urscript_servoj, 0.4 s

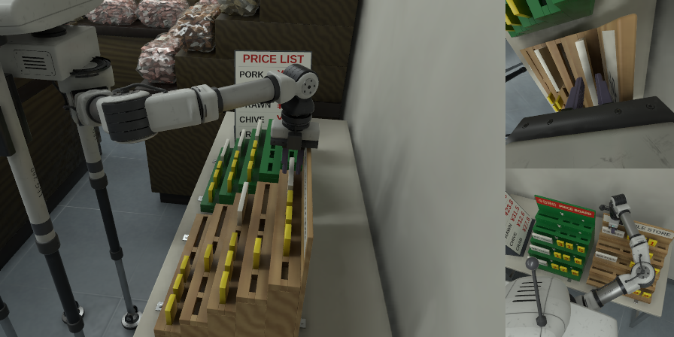R joints 55 106 -87 90 -74 92 -54, 779 -80 268, 1 0 -100, 100 0 1, 22. Torso joints 684. Base. Camera 761 -900 783, -8 84 -54, 99 11 3
servoj([0.9606, 1.8513, -1.5242, 1.5734, -1.2951, 1.6112, -0.9470])
rq_move(204)
set_torso([0.684])
set_base([0.000, 0.000, 0.0000])

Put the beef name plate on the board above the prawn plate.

servoj([0.9604, 1.8506, -1.5236, 1.5728, -1.2957, 1.6122, -0.9553])
rq_move(251)
